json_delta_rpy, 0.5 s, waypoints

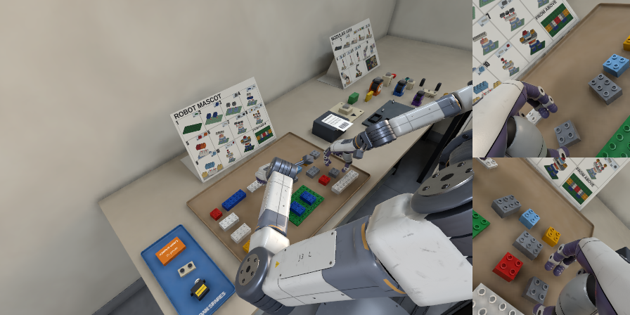R 422 -236 55, 0 0 -100, 100 8 0, 48, tips 15 15 124, 24 78 125, 6 78 125, -10 40 66, -22 39 60. L 522 8 58, -3 -12 -99, -95 32 -1, 49, tips 15 -15 124, 23 -79 125, 6 -79 125, -10 -41 66, -21 -39 60. Base. Camera 114 481 784, 58 -45 -68, -66 -74 -8

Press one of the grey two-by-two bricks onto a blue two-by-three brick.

{"right": {"position": {"x": 0.2, "y": 0.2, "z": -0.3}, "thumb": {"thumb_x": 0.2, "thumb_y": -0.1, "thumb_z": 0.0}, "index": {"index_x": 0.0, "index_y": 0.2, "index_z": 0.0}, "middle": {"middle_x": 0.0, "middle_y": 0.6, "middle_z": 0.3}, "ring": {"ring_x": -0.1, "ring_y": 0.3, "ring_z": 0.1}, "little": {"little_x": 0.2, "little_y": 0.1, "little_z": 0.0}}, "left": {"position": {"x": -0.4, "y": -0.4, "z": 5.2}, "rotation": {"roll": 1.7, "pitch": -0.3, "yaw": 0.0}, "thumb": {"thumb_x": 0.1, "thumb_y": -0.1, "thumb_z": 0.0}, "index": {"index_x": -0.1, "index_y": -0.1, "index_z": -0.1}, "middle": {"middle_x": 0.9, "middle_y": -0.1, "middle_z": -0.1}, "ring": {"ring_x": 0.0, "ring_y": 0.0, "ring_z": -0.6}, "little": {"little_x": 0.0, "little_y": 0.5, "little_z": -0.7}}, "base": {"forward": 0.0, "left": -0.2, "turn_left": 0.0}}
